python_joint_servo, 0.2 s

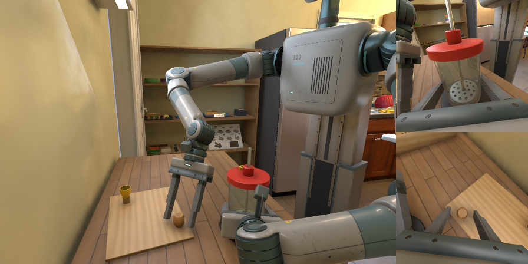R joints 81 22 -115 98 44 -49 -109, 663 -19 31, 43 24 -87, 48 -88 -1, 70. L joints 40 24 -49 65 -66 100 -101, 496 74 56, -62 -72 -31, -76 65 0, 102. Torso joints 841. Camera 898 460 408, -52 -83 -23, -85 53 0
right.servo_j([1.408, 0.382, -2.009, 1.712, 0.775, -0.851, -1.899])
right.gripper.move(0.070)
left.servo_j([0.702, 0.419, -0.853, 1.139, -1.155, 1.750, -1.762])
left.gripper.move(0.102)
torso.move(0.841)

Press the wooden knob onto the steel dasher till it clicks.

right.servo_j([1.403, 0.379, -2.009, 1.703, 0.770, -0.847, -1.899])
left.servo_j([0.700, 0.418, -0.850, 1.140, -1.153, 1.743, -1.758])
left.gripper.move(0.083)
